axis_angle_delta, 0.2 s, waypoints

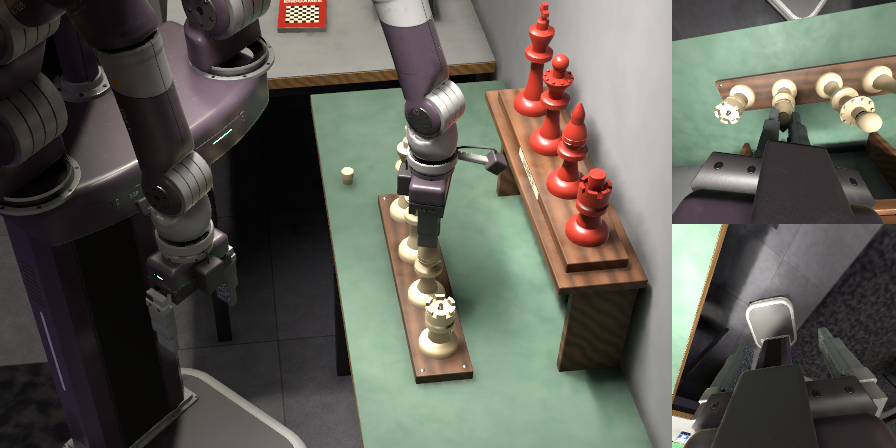R 315 -152 202, 0 0 -100, 0 -100 0, 94. L 423 207 151, 1 0 -100, -46 89 0, 17. Base. Camera 1049 -726 1163, -49 57 -66, 77 64 -2

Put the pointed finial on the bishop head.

right position: 0.0 0.0 0.0; rotation: 0.50 -0.86 -0.06 0.1
left position: 0.0 -0.1 -0.1; rotation: 0.00 0.01 -1.00 5.5; gripper: 0.7
base: 0.0 0.0 -0.1
